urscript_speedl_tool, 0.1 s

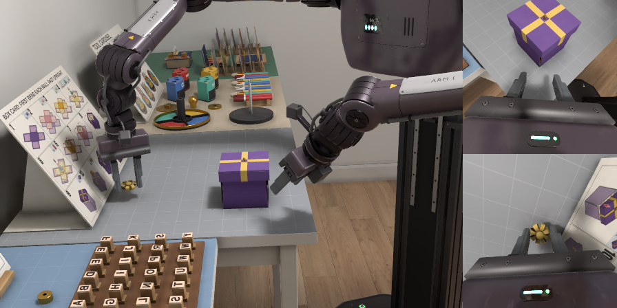R -270 529 1179, 0 100 1, -93 0 -37, 37. L 83 492 1056, -45 74 50, 74 0 67, 50. Base. Camera 568, -2 37 93, 100 6 0

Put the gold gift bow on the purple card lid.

speedl(in_tool([0.042, -0.087, -0.182, 0.00, 0.00, 0.00]), a=5) # right
rq_move(171) # right
speedl(in_tool([0.000, 0.000, 0.000, 0.00, 0.00, 0.00]), a=5) # left
rq_move(138) # left
set_base([0.000, 0.000, 0.00])
